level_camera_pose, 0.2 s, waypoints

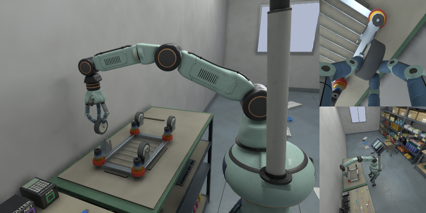R -302 389 923, 1 100 0, -91 1 42, 21, tips 0 -25 147, 12 10 144, -12 10 144. Base. Camera 607, -2 34 94, 100 4 0
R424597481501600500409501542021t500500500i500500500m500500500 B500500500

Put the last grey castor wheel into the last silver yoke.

R419596475500600500409500542007t500521491i500485496m501485496
